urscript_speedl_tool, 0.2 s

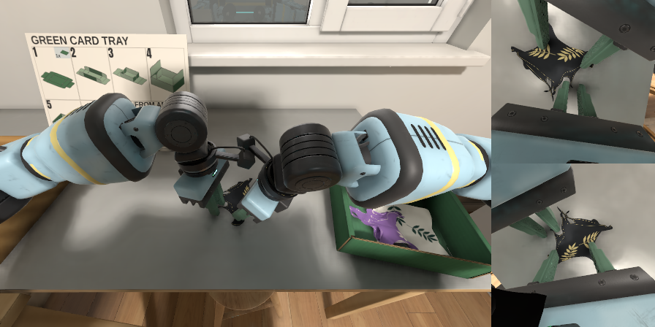R 2 356 224, -38 89 24, 52 0 85, 58. L -64 359 222, 13 99 -7, -34 -2 -94, 17. Base. Head 0 46. Camera 1153, 0 72 70, 100 0 0

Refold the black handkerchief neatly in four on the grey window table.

speedl(in_tool([0.000, 0.000, 0.000, 0.00, 0.00, 0.00]), a=5) # right
rq_move(121) # right
speedl(in_tool([0.000, 0.000, 0.000, 0.00, 0.00, 0.00]), a=5) # left
rq_move(231) # left
set_base([0.000, 0.000, 0.00])
set_head([0.00, 0.00])
